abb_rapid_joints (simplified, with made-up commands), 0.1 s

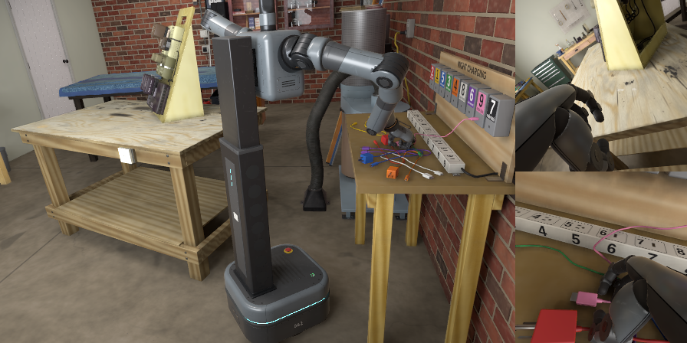R joints 48 72 -97 110 3 -45 152, 535 -231 860, 20 41 -89, 77 -63 -11, 12, tips 17 26 108, 26 65 109, 6 44 75, -13 40 67. L joints 68 135 -98 130 -107 98 -23, 182 523 1061, -5 17 -98, 81 -56 -14, 14, tips 17 -25 108, 26 -67 109, 6 -44 75, -13 -40 66. Torso joints 756. Base. Camera -643 -1356 1438, 37 84 -39, 90 -43 -8
T_ROB_R: MoveAbsJ [47.7,71.8,-96.8,110.0,2.7,-44.7,151.8], v10, fine, tool0;
T_ROB_R: g_MoveTo 12.0;
T_ROB_R: Set_thumb [17.2,26.1,108.0];
T_ROB_R: Set_index [25.6,65.4,109.1];
T_ROB_R: Set_middle [5.6,44.0,75.0];
T_ROB_R: Set_ring [-13.1,40.1,66.7];
T_ROB_L: MoveAbsJ [68.1,134.8,-98.0,129.9,-106.9,98.0,-23.0], v10, fine, tool0;
T_ROB_L: g_MoveTo 13.6;
T_ROB_L: Set_thumb [17.3,-25.4,107.7];
T_ROB_L: Set_index [25.8,-67.4,109.3];
T_ROB_L: Set_middle [5.6,-43.7,74.6];
T_ROB_L: Set_ring [-13.1,-40.3,66.4];
Set_torso [756.1];
Set_base [0.0,0.0,0.0];

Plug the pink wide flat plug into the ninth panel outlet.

T_ROB_R: MoveAbsJ [47.5,71.5,-96.8,109.6,2.4,-44.6,152.0], v20, fine, tool0;
T_ROB_R: g_MoveTo 6.6;
T_ROB_R: Set_thumb [17.2,29.6,107.4];
T_ROB_R: Set_index [25.6,60.4,109.1];
T_ROB_R: Set_middle [5.6,44.0,75.1];
T_ROB_R: Set_ring [-13.3,40.6,67.0];
T_ROB_L: g_MoveTo 13.4;
T_ROB_L: Set_thumb [17.2,-25.6,107.7];
T_ROB_L: Set_index [25.8,-67.5,109.3];
T_ROB_L: Set_middle [5.6,-44.4,74.5];
T_ROB_L: Set_ring [-13.3,-40.2,66.5];
